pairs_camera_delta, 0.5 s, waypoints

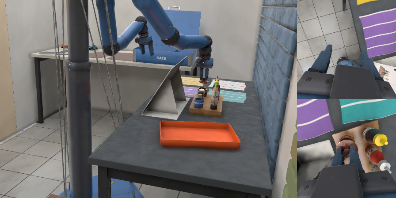R 336 -129 1913, 3 90 44, 93 13 -34, 18. L -6 -314 2156, 19 83 53, 75 22 -62, 68. Base. Camera 568, 4 -96 -29

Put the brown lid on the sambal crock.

R: position x=-2 y=+27 z=+9 grip=-6 | L: position x=+0 y=+0 z=+0 | base forward=+0 left=+0 turn_left=+0.0
